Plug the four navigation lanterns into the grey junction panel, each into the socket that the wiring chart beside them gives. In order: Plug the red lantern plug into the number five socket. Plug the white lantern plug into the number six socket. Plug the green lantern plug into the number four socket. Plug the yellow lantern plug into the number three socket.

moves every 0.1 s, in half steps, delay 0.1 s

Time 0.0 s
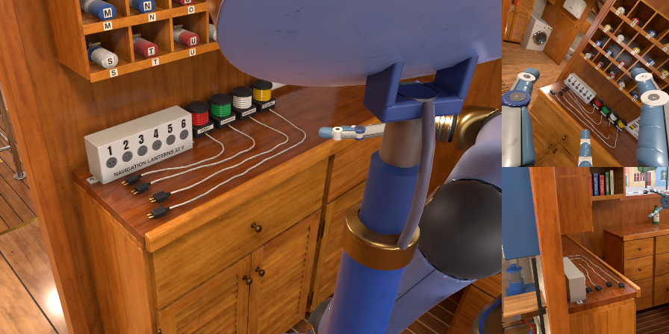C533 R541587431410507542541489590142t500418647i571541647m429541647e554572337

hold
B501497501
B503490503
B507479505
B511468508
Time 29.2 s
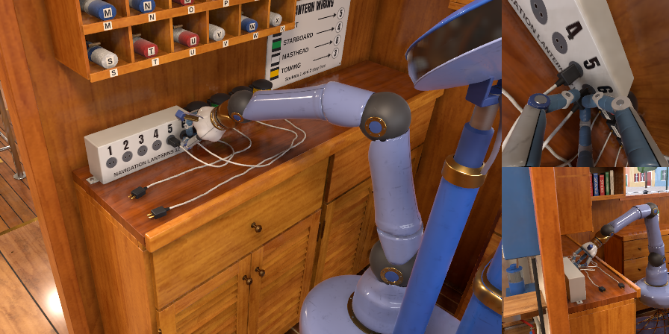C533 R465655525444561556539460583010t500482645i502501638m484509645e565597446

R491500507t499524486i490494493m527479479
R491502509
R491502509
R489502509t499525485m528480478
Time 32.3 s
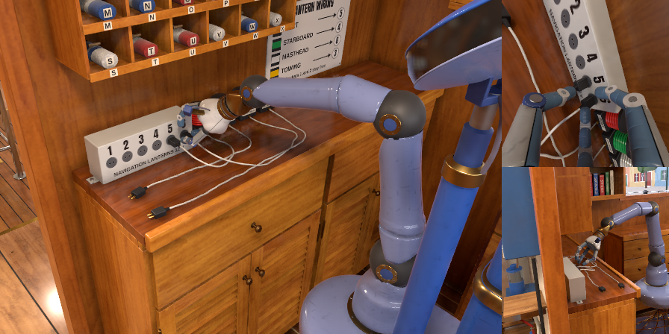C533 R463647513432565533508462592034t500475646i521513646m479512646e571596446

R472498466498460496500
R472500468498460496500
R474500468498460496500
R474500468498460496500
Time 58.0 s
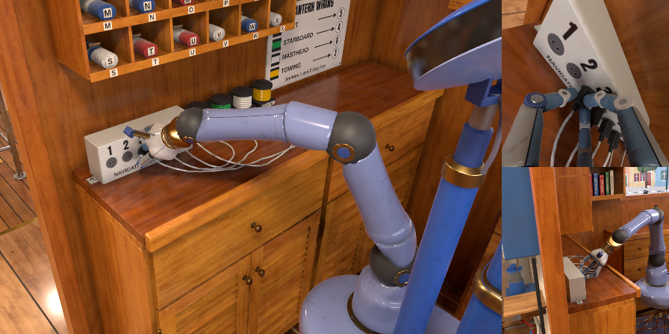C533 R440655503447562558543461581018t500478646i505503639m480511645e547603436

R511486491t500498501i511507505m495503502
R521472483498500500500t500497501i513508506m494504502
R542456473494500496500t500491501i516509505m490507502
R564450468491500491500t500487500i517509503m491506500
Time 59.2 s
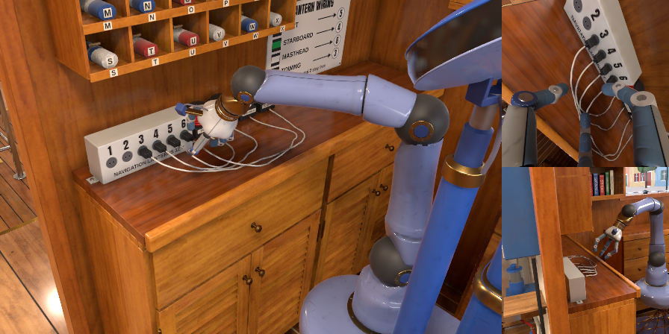C533 R476638491456578545536469588058t500463646i531518646m468518647e580594439

hold
hold
hold
hold
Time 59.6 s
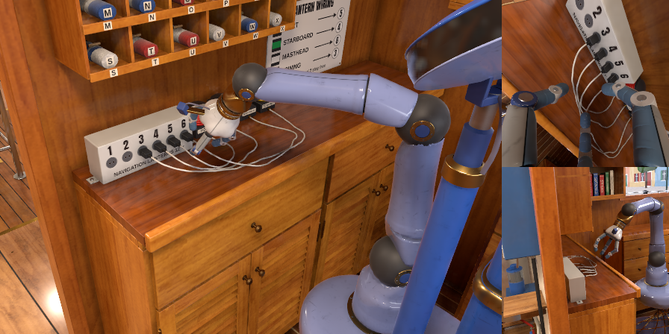C533 R476638491457579545536469588058t500463646i531518646m468518647e580595439

hold
hold
hold
hold
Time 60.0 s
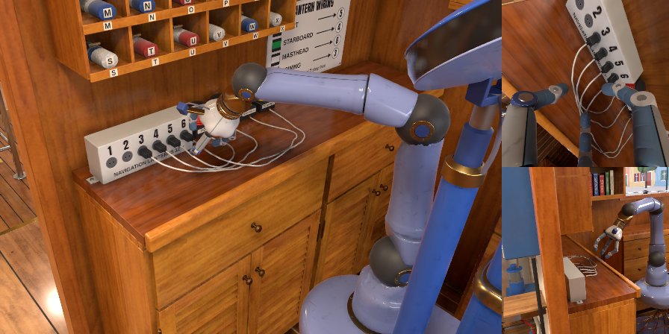C533 R476638491457579545536469588058t500463646i531518646m468518647e580595439

hold
hold
hold
hold
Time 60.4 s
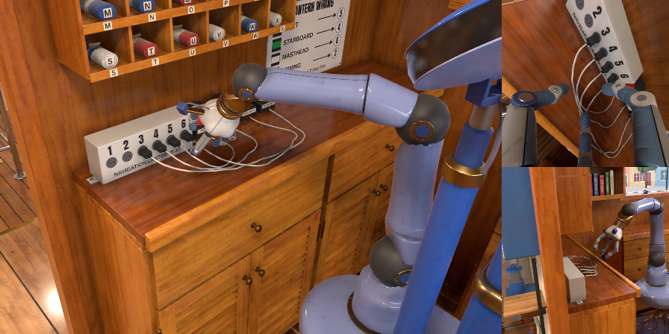C533 R476638491457579545536469588058t500463646i531518646m468518647e580595439

done
